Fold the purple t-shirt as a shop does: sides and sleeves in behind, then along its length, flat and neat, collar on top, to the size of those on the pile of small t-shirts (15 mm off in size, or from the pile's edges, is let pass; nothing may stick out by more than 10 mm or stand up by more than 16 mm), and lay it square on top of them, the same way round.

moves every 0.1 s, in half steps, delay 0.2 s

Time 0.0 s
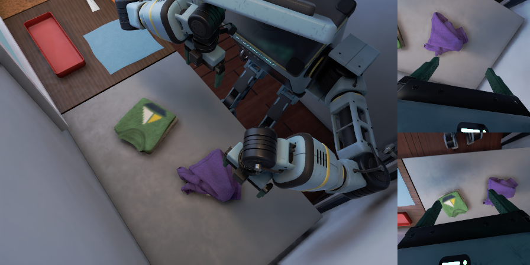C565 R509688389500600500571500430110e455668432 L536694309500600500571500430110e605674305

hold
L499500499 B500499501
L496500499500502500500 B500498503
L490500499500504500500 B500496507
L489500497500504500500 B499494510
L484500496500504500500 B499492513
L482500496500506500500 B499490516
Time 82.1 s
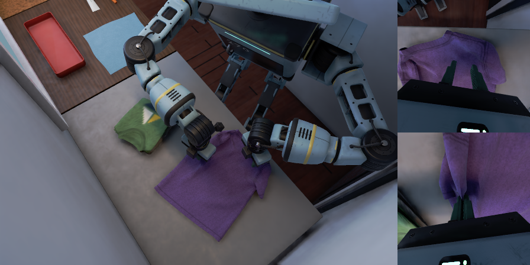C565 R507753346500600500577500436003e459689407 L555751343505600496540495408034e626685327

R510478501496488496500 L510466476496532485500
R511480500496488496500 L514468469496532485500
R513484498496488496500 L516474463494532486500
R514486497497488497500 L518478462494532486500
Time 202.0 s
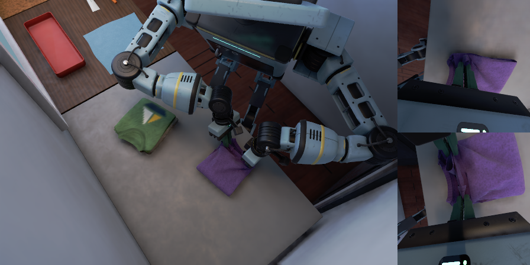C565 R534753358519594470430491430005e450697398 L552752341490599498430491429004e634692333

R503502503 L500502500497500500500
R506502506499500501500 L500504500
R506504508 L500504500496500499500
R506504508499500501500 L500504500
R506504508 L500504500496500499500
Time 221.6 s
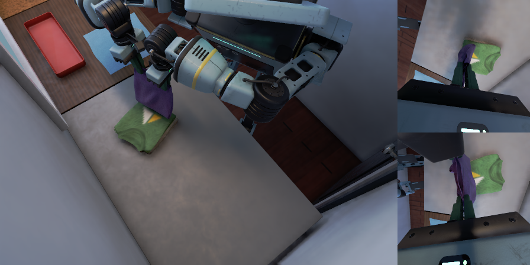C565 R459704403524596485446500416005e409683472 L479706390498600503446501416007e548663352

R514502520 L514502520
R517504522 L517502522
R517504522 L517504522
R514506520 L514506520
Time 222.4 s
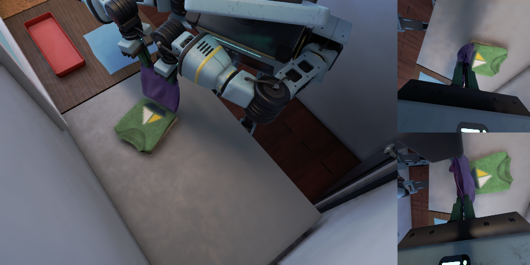C565 R464706410524596485446500416005e409682477 L484707397497600502446501416007e548663352

R503526506 L503528506
R501526504 L501526504
R500516500 L499516499
R496508493 L496506493
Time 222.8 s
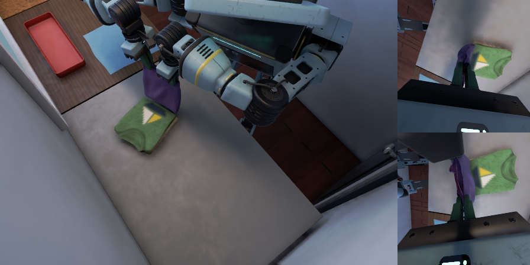C565 R465711412524596485446500416005e409684479 L485713398498600502446501416007e548666351

R490502485 L491502486e504494499
R487500479 L487500479
R484500473 L484500473
R483500472e497498486 L483500472
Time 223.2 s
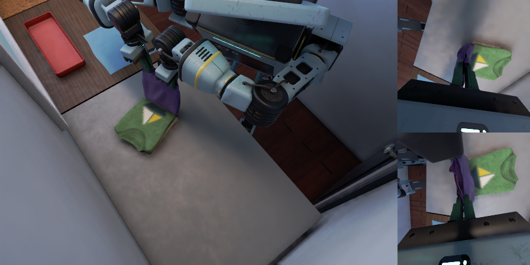C565 R463713409524596485446500416005e409685479 L484714396498600503446501416007e548666351

R481500473 L484500473
R484500476 L486502478
R486504478 L486504478
R486506478 L487504479
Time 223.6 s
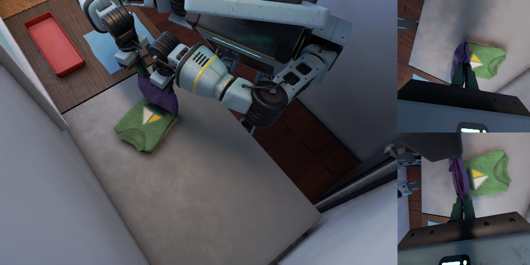C565 R460713404524596485446500416005e409685476 L480714391498600503446501416007e548667351

R487506479 L487504479
R487506479 L486506480
R487508479 L487508482
R487508479 L488508480
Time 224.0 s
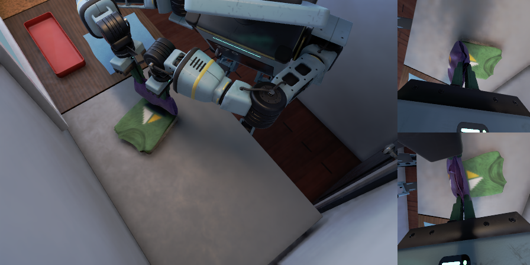C565 R457714399524596485446500416005e409686472 L478715386498600503446501416007e548668351

R488506483 L490508485
R493506487 L493506490
L496502496
L499500499
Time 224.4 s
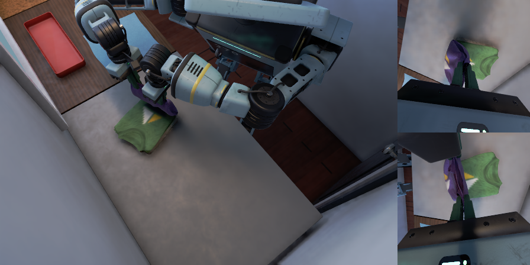C565 R454715395524596485446500416005e409687470 L475717382498600503446501416007e547670351

hold
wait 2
Le499510499
Le497522497
Le496530499
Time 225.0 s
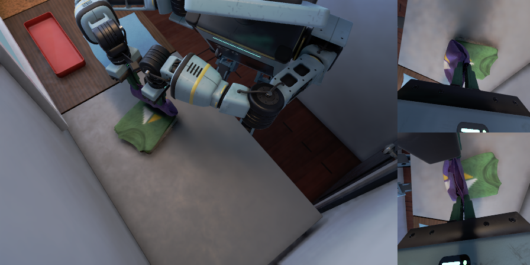C565 R454716394524596485446500416005e409687469 L475717382498600503446501416007e547670351

R497498497 L497500497
R494496492 L494496492
R490496485 L491494486
R488498480e500492492 L490496482e499490501
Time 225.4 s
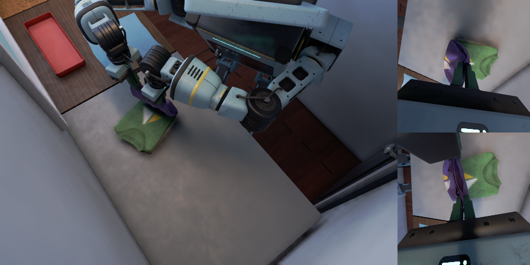C565 R454716394524596485446500416005e409688469 L475717382498600503446501416007e546675351

R487498479e500496489 L487498479
R486498480e501500484 L488498480
R487504482e500504489 L490502482
R490504482501500499500 L488504483
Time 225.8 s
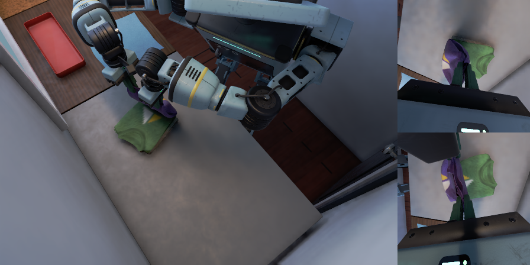C565 R451715390524596485446500416005e409687466 L472716378497600503446501416007e546673352

R490508482 L490510485501500499500
R490514485501500499500 L490514485
R490520485 L491518486503498500500e493524502
R491522486501498499500 L491520489503498500500e492530503
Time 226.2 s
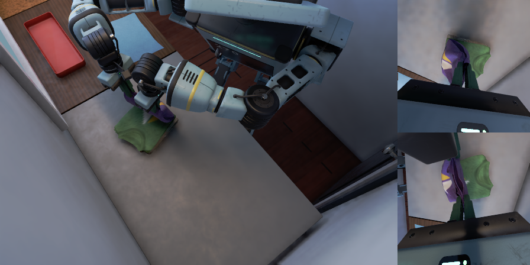C565 R449716386525596486446502416005e409687463 L470717374498600503445502416007e545674353

R491520489 L494518489501500499500e494526503
R494516492501500499500 L494516492501500499500e493518504
R497510497 L497512497e494514503
R499502499 Le499508501
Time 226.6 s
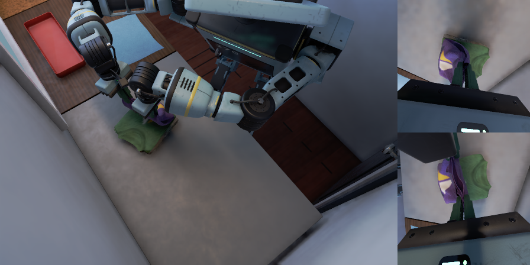C565 R447720383526596487446503416005e409689462 L468721371499600505446503416007e543679353

L500500500
hold
hold
hold
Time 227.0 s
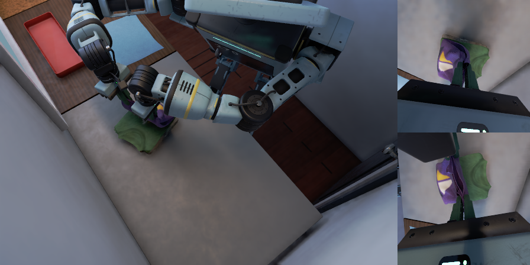C565 R446722383526596487446504416005e409690461 L468722371499600506446504416007e543681354

hold
R499504496 L499504496
R494510492 L496510493501500501500
R493518487 L493516487503500503500
R490522485 L491520486503500506500
R488522483 L490522485503500506500
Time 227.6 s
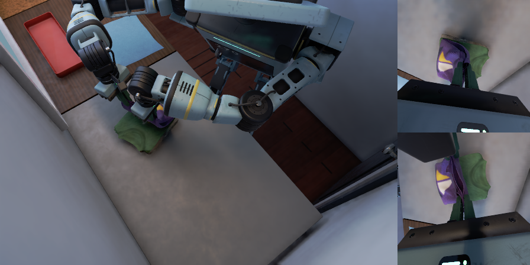C565 R446723382526596487446504416005e409690461 L467723370499600506446504416007e543682354

R490522485 L490522485503498506500
R490524485 L490524485
R490524482 L490524485503500503500
R490524482 L491522486504500504500
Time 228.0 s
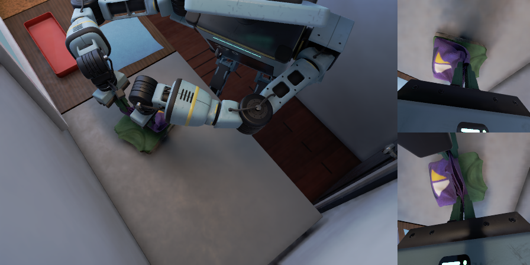C565 R443728379526596487446504416005e409692459 L465728367495600508446504416007e543685353

R491524486 L491522486504500504500
R490524487501500499500 L493522485504498504500
R490524485 L491524486
R490526485 L490524485503500503500
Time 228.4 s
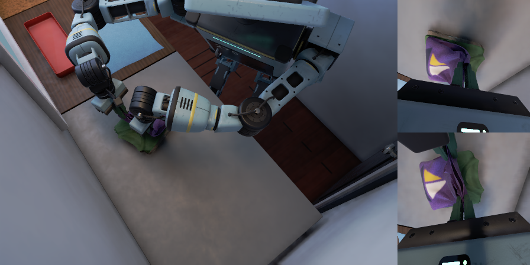C565 R441733375526596487446504416005e410694457 L463733364492599511446505416007e544689353

R491526486 L490524487504500504500
R491526486 L493524487503500506500
R491524486501500501500 L493522487503500506500
R493520487 L494518489
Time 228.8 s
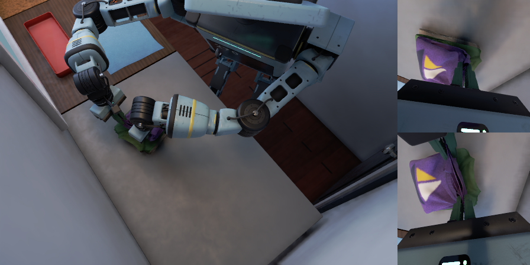C565 R439739372527595488446505416005e411697454 L461738361490599514446506416007e543692353

R494514492 L494514492
R497508497 L497508497501498501500
hold
hold
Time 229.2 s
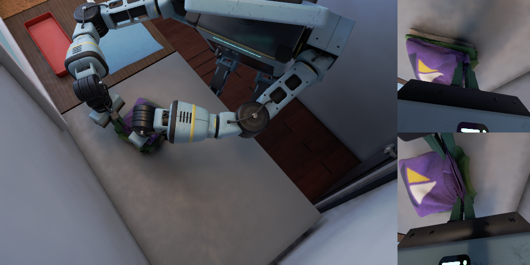C565 R438743370527596489446505416005e411698452 L460742358488598515446506416007e543694353

hold
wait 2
R501492504 L503492503499500499500
R504482510 L506484508497500497500e501484496
R510472515 L509474514494500497500e500478494
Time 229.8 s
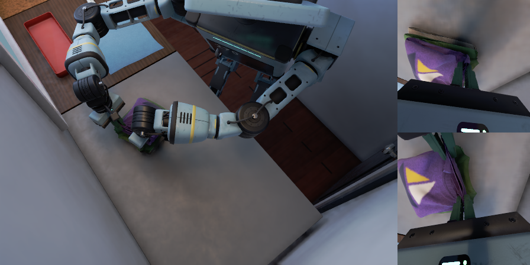C565 R438743370527596489446505416005e411698452 L460742359487598516446506416007e544695353

R516466521497500500500 L512468520494500497500e504478493
R516462524 L513466521496500496500
R515464525499498501500 L514466522496500496500
R516466524499498501500 L514466522496500496500
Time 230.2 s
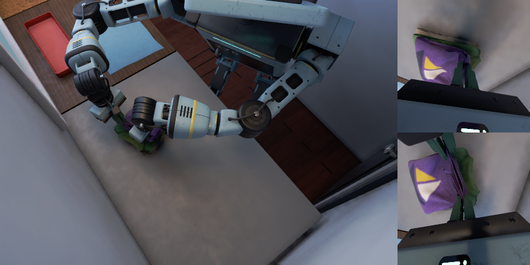C565 R440738373526596488446504416005e411696455 L461737361489599512446504416007e544691352

R517466525 L514466522496500496500
R517464525499500501500 L516466524496500496500
R516464527e496480518 L515468525494500497500
R516466527499500501500e496480521 L516468524494500497500
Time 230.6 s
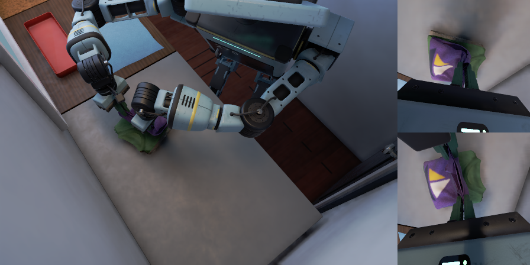C565 R443731377526596486446502416005e410694459 L464731366492599509446503416007e545687351

R519468527497500500500 L517468525
R520470528 L516470527497500497500
R519470529500498500500 L516472527
R517470531 L517472528499500496500
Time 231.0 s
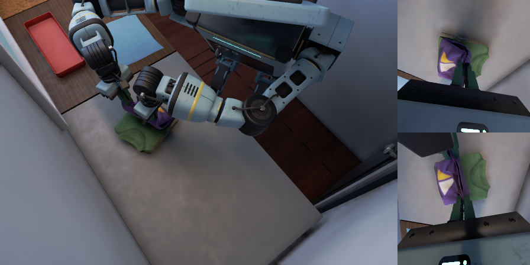C565 R446723383524596485446500416005e409690463 L468724371494600505446501416007e545683351

R520470531 L517472528
R520470531 L519472529e504470499
R520474531 L520474531499500499500e507458498
R522476532 L520478531e503464500
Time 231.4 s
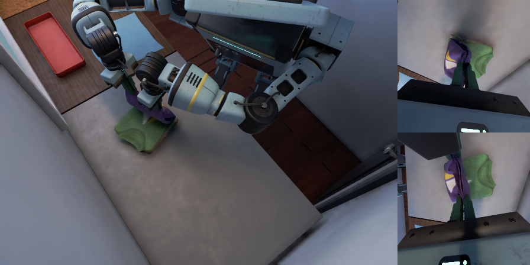C565 R451716390524596484446500416005e409687467 L472717378496600503446501416007e545679351

R522478532 L520478531500500497500e501480501
R522482535 L522482532
R522482535 L520482534
R519486529 L517488528
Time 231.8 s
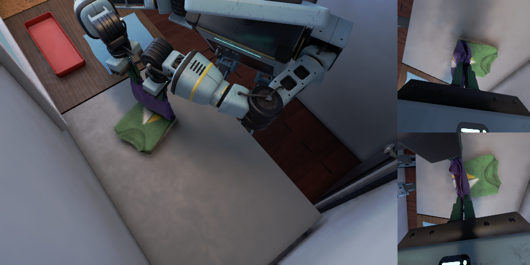C565 R456710397524596484446500416005e409685470 L477712385497600503446501416007e547672351

R513492521 L514490520
R507496510 L507496510
R503498503
hold
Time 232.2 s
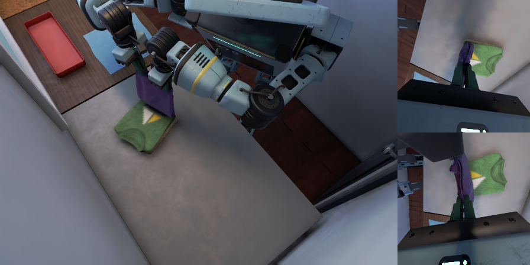C565 R459707403524596484446500416005e409684474 L480709390497600503446501416007e547671351

hold
hold
hold
hold
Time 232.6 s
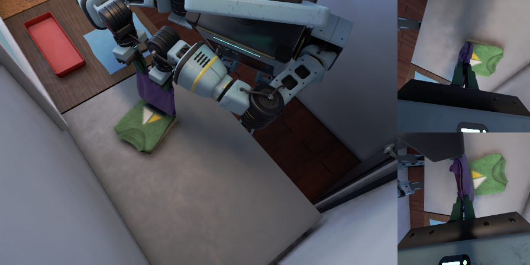C565 R460707404525596485446500416005e409684474 L481709391498600503446501416007e547671351

hold
hold
hold
hold
